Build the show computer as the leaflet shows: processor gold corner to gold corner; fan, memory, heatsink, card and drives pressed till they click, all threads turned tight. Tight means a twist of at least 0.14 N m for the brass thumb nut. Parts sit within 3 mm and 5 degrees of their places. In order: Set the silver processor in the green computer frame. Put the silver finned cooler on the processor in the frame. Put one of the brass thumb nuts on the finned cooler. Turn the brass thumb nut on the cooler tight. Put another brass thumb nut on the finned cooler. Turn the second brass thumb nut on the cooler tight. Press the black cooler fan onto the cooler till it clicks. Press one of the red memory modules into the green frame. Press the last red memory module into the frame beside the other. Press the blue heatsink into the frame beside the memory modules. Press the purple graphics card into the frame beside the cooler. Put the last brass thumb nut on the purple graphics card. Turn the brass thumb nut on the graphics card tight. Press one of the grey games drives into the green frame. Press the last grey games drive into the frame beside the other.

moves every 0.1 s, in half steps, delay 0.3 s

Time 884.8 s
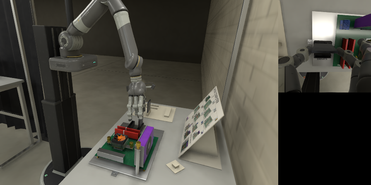C520 R506610468518598488468494405064t500455676i530595676m500542678r470594676e457457511

R500516500
R498508499
hold
hold
R500502500
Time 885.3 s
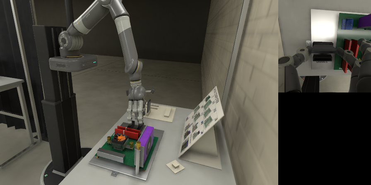C520 R506615468518598488468494406064t500455676i530595676m500542678r470594676e459461508

Rt500511498m500483497
Rt500504500m500494500
Rt500499500m500501500
Rt500498500m500502500
Rt500497500m500503500
Rt500496500m500504500
Rt500494500i500514493m500506500r500514493
Ri500520489r500517491
Rt500497500i500519488r500520488
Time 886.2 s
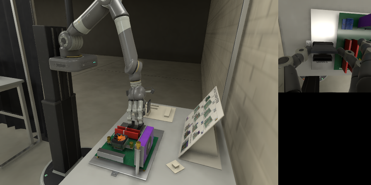C520 R506616468518598488468494406070t500452676i530595676m500545678r470594676e459461508

Ri500515489r500517488
Ri500511491r500513491
Rr500508493
Ri500504497
Rr500502498
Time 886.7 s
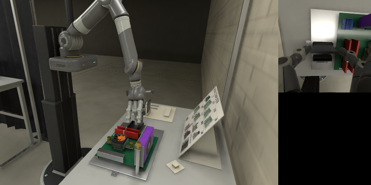C520 R506616468518598487468494406080t500446676i530619662m500550678r470618662e459461508

Rr500502499
hold
hold
R500484500
R500466500
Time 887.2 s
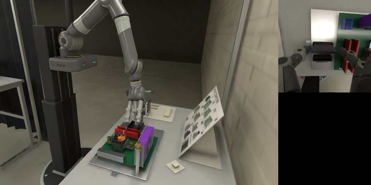C520 R506616468518598487468494406080t500447676i530625657m500550678r470625656e459461508

R498454496
R495452486
R488466466
R484484449
R483496444
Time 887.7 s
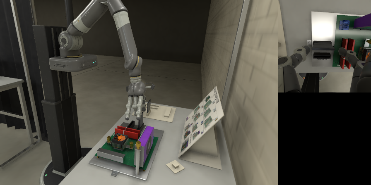C520 R506608467518597487468494406080t500447676i530624657m500550678r470625657e457457511

R485500451
R489504469
R494506485
R499506494
hold
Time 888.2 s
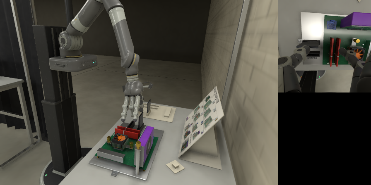C520 R502605454518598488468494405080t500447676i530624657m500550678r470625657e452455505

hold
R499498502
hold
hold
hold
R501504498502500501500
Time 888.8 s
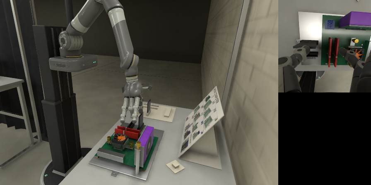C520 R501605453518598488468494406080t500447676i530624657m500550678r470625657e452456503

R501508498
R500510500
R500510500
R500510500
R500510500
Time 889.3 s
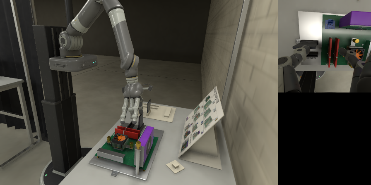C520 R501607453517598488468494405080t500447676i530624657m500550678r470625657e453457503

R500514500
R500516500
R498520499
R500524500
R499526502t500499501
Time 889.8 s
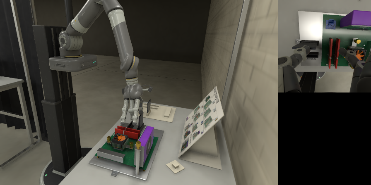C520 R501608453518598489468496405079t500448675i530624657m500550678r470625657e453458501

R501502498499500502500
R501500498496500502500t500499502
hold
hold
R499504502
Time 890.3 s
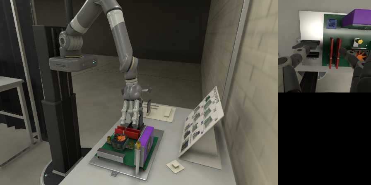C520 R502608453519598492468498405080t500447676i530624657m500550678r470625657e451458498

Rt500499500
R497502500496500502500t500496500m500503500
R497488500495500504500t500494499m500504500
R499470504t500494499
R504466518495500494500t500497500
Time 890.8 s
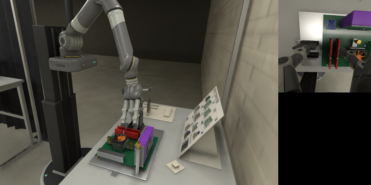C520 R502608453519598490468497405080t500448676i530624657m500550678r470625657e452458500

R508474539491498485500
R513486565487498480500t500501500
R518494587488500476500
R522496606492498474500e462484468
R528498618497496475500
